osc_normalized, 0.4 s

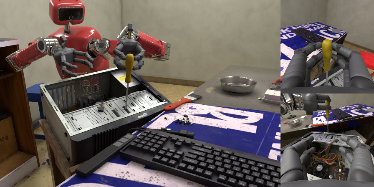R 584 411 867, 22 93 -31, 96 -27 -13, 70, tips 18 -43 146, 18 43 147, -18 43 147, -18 -43 147. L 665 666 921, 86 43 -26, 47 -88 8, 19, tips 18 17 145, 18 -18 145, -18 -17 146, -18 17 145. Camera 1417 1043 1104, -86 -39 -33, -41 91 -2

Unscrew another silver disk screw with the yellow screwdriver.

[-0.001, 0.000, 0.000, 0.000, 0.000, 0.000, -0.12, 0.000, 0.000, 0.000, 0.000, 0.000, 0.000, 0.000, 0.000, 0.000, 0.000, 0.000, 0.000, 0.023, 0.050, -0.022, -0.071, -0.058, -0.330, 0.93, 0.000, 0.000, 0.000, 0.000, 0.000, 0.006, 0.000, 0.000, 0.000, 0.000, 0.000, 0.000]
